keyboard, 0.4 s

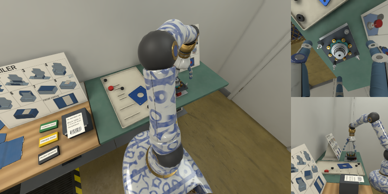R 195 491 523, 0 100 0, 51 0 86, 142, tips 0 -83 147, 71 41 147, -71 41 147. Base. Camera 613, 0 80 60, 100 0 0

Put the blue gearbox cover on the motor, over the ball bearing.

> a2 r8 q2 x13 thumb 0 13 0 index -10 -5 0 middle 9 -5 0
